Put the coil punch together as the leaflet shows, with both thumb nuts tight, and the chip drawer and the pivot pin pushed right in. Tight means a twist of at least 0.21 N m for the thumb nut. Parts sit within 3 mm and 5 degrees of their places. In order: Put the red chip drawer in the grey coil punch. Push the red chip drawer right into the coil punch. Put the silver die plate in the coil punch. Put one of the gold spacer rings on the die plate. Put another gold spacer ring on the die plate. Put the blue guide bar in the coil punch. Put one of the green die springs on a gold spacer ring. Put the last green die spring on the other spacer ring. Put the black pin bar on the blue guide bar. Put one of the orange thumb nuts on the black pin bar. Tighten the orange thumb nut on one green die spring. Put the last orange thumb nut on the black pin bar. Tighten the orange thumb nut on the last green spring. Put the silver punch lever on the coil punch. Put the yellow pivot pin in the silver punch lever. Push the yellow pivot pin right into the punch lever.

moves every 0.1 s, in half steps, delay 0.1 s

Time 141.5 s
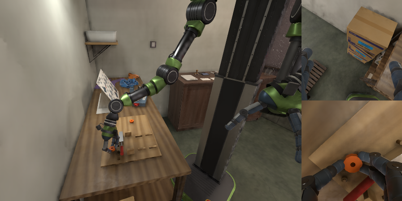C527 R449642386500600499538501593020t500481644i512519647m488518646e528560446 L569560312453577457432500573126t500575645i512426647m488426647e640572382

R522462621500504500500
R525470638
R526474642501506499500
R526474645
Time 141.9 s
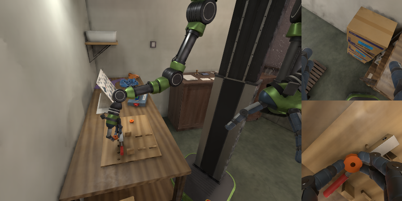C527 R452636404499600499539501592020t500481644i512519647m488518646e539567457 L569560312453577457432500573126t500575645i512426647m488426647e640572382

R526474645501506499500
R526474645
R526474645500504500500
R526474645500504500500
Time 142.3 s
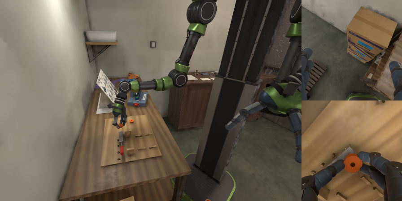C527 R456632427500600499542501591020t500481644i512519647m488518646e548570464 L569560312453577457432500573126t500575645i512426647m488426647e640572382

R526476645500504500500
R525476644503504500500
R525476644503504500500
R525474644501504499500
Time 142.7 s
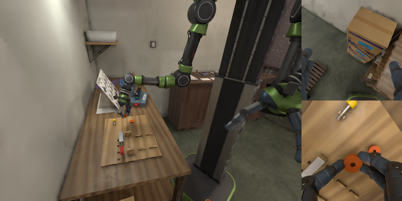C527 R459629449499600499544502590020t500481644i512519647m488518646e554571469 L569560312453577457432500573126t500575645i512426647m488426647e640572382

R526474645501506499500
R526474645
R526476645501504499500
R526474645500504500500
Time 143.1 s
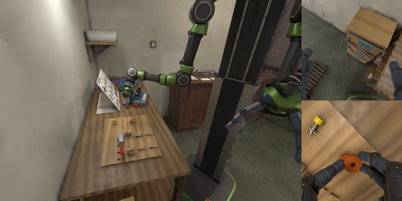C527 R463625472500600499546501589020t500481644i512519647m488518646e556571471 L569560312453577457432500573126t500575645i512426647m488426647e640572382

R525474644500504500500
R526474645500506500500
R525474647
R525474647501506499500
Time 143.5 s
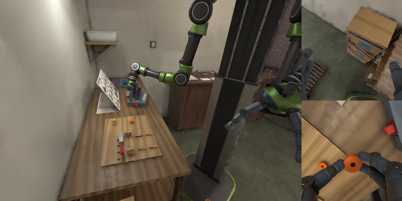C527 R467621494499600498548502588020t500481644i512519647m488518646e554571476 L569560312453577457432500573126t500575645i512426647m488426647e640572382

R525474644
R525474641503504500500
R523476628503504500500
R520480611
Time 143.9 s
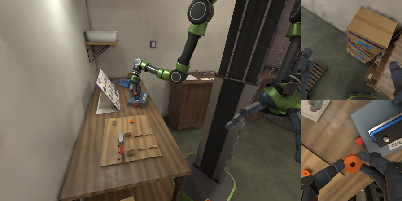C527 R470617516499600498550502586020t500481644i512519647m488518646e549569483 L569560312453577457432500573126t500575645i512426647m488426647e640572382

R515484582
R511490549
hold
Rt500527487i500473487
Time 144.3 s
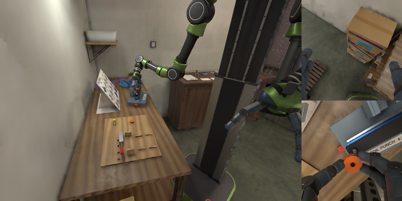C527 R472615529499600499551501586020t500481644i512519647m488518646e546568488 L569560313453577457432500573126t500575645i512426647m488426647e640572381

hold
hold
hold
R500514500
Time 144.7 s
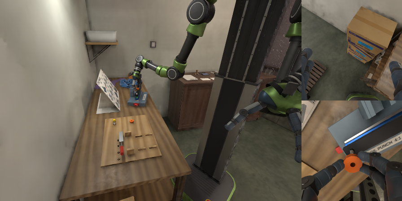C527 R473615529500600499551501586020t500481644i512519646m488518646e546567488 L569560312453577457432500573126t500575645i512426647m488426647e640572381

R499530499503500500500
R499536499
R501534499
R503526500
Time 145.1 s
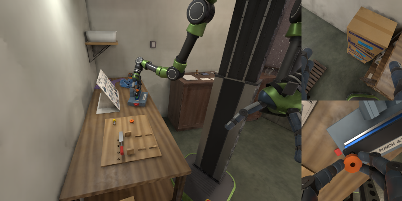C527 R472620529500600500551500586020t500481644i512519646m488518646e546568488 L569560312453577457432500573126t500575645i512426647m488426647e640572381

R503522500501502501500
R503518500
R503516500501508501500
R503512500501544501500
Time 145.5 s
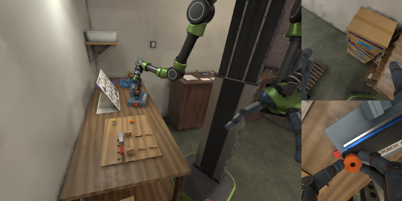C527 R472624529500600501552500585020t500481644i512519646m488518646e547568487 L569560312453577457432500573126t500575645i512426647m488426647e640572381

R501506501500586500500
R503502500499620501500
R503500500497630503500
R503500500499600504500
